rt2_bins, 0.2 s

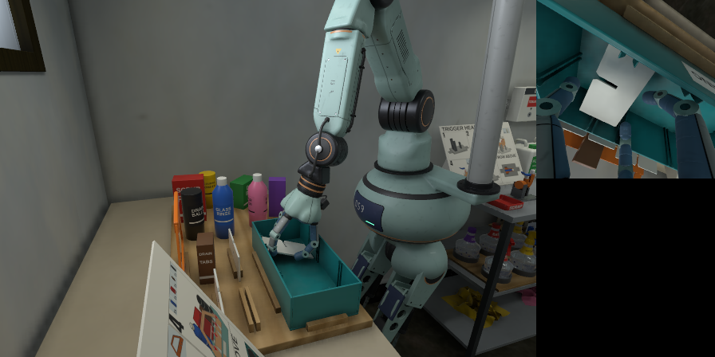R 406 151 65, 35 -6 -94, 4 100 -5, 83, tips 0 -77 146, 31 18 146, -31 18 147. Base. Camera 616 726 455, -27 -90 -33, -96 29 0

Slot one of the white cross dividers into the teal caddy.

0 128 128 121 128 128 128 106 128 128 128 128 128 128 128 128 128 128 128 128
